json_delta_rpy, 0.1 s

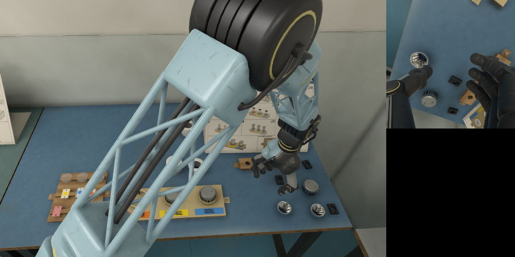R 470 -519 95, 0 2 -100, 90 43 1, 69, tips 0 -47 176, 30 44 178, 0 45 178, -30 44 178. Base. Camera -16 -194 873, 69 -7 -72, -8 -100 2

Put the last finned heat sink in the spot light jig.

{"arm": {"position": {"x": 0.0, "y": -26.1, "z": 0.2}, "rotation": {"roll": -0.1, "pitch": 0.1, "yaw": -9.5}}}
